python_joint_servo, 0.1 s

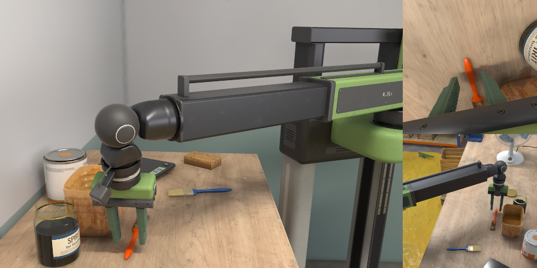R joints 75 371 -13 -99 -53, 216 -835 918, -25 10 -96, -38 -92 1, 40. Torso joints 664. Camera 930 -949 1329, -90 33 -27, 34 94 2
arm.servo_j([1.309, 0.371, -0.225, -1.733, -0.933])
arm.gripper.move(0.040)
torso.move(0.664)

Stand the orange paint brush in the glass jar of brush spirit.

torso.move(0.648)
